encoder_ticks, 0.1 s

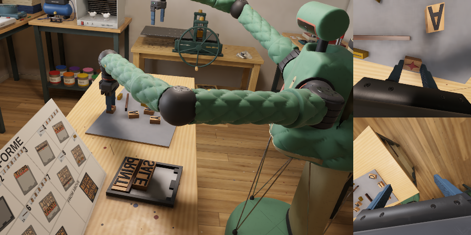R joints 123 52 -110 76 -72 101 -145, 857 -500 300, 0 0 -100, -22 -98 0, 110. L joints 97 33 -97 83 96 -88 -128, 904 145 40, -1 0 -100, -4 100 0, 44. Torso joints 527. Base. Camera 456 1272 652, 11 -87 -48, -98 -17 8
3453,2639,797,2907,1224,3202,395,110,3155,2420,947,2989,3144,1051,593,44,527,0,0,2048

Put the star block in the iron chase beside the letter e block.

3453,2639,797,2908,1224,3202,395,110,3161,2421,952,2990,3148,1042,593,38,527,0,0,2048
